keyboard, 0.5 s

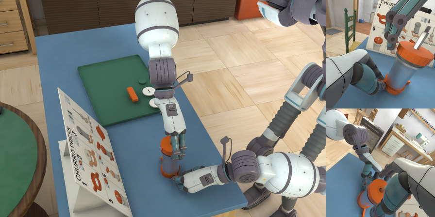R 55 914 838, -4 100 2, 25 3 -97, 93, tips 21 1 153, 33 115 155, 9 115 155. L 85 1046 793, -46 70 55, 77 0 64, 0, tips 22 -48 153, 25 -71 155, 8 -56 78. Base. Camera 1065, 2 67 74, 100 -3 0

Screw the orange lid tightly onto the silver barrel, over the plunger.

R> d1 f1 w1 q28
